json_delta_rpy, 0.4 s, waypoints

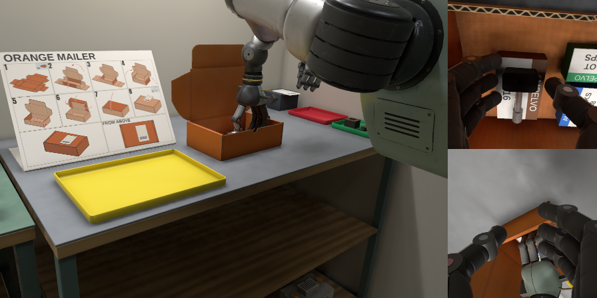R 585 -180 193, 16 13 -98, -92 37 -10, 32, tips 0 -26 145, 23 24 147, 0 24 147, -23 24 147. L 626 -8 44, 0 2 -100, -15 99 1, 49, tips 0 33 145, 23 -29 147, 0 -33 147, -23 -29 147. Base. Camera -260 649 367, 79 -51 -33, -53 -85 5

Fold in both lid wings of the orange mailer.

{"right": {"position": {"x": 0.2, "y": 0.0, "z": -0.1}, "rotation": {"roll": 0.0, "pitch": -0.1, "yaw": 0.0}, "thumb": {"thumb_x": 0.0, "thumb_y": -0.1, "thumb_z": 0.0}, "index": {"index_x": 0.0, "index_y": 0.1, "index_z": -0.1}, "middle": {"middle_x": 0.0, "middle_y": 0.1, "middle_z": -0.1}, "ring": {"ring_x": 0.0, "ring_y": 0.1, "ring_z": -0.1}}, "left": {"position": {"x": 0.7, "y": -0.1, "z": 22.1}, "grip": 0.37, "thumb": {"thumb_x": 0.0, "thumb_y": 0.0, "thumb_z": -0.4}, "index": {"index_x": 0.0, "index_y": -1.0, "index_z": 0.1}, "middle": {"middle_x": 0.0, "middle_y": 1.8, "middle_z": -1.0}, "ring": {"ring_x": 0.0, "ring_y": -1.4, "ring_z": 0.1}}, "base": {"forward": 0.0, "left": -0.1, "turn_left": 0.0}}
